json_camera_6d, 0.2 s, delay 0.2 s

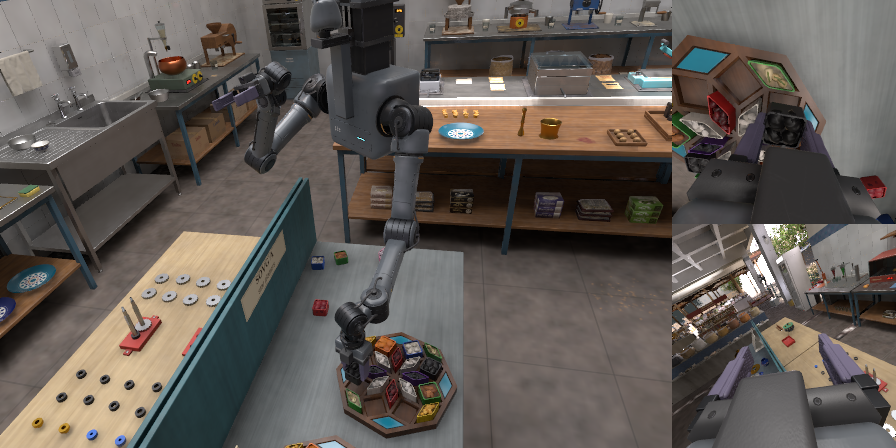R -300 -337 1224, -58 55 -60, -75 -5 66, 94. L 57 422 1271, 8 83 55, -80 -27 53, 50. Base. Camera 1143, -8 -83 -55
{"right": {"position": [-0.300, -0.337, 1.224], "rotation": [-0.336, -0.833, -0.439, -0.745, -0.050, 0.665], "gripper": 0.094}, "left": {"position": [0.057, 0.422, 1.271], "rotation": [-0.588, 0.487, -0.646, -0.805, -0.272, 0.528], "gripper": 0.050}, "base": [0.000, 0.000, 0.000]}

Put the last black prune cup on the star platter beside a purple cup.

{"right": {"position": [-0.300, -0.337, 1.224], "rotation": [-0.336, -0.834, -0.439, -0.745, -0.050, 0.665], "gripper": 0.094}, "left": {"position": [0.059, 0.428, 1.274], "rotation": [-0.581, 0.489, -0.651, -0.810, -0.265, 0.523], "gripper": 0.045}, "base": [0.000, 0.000, 0.000]}
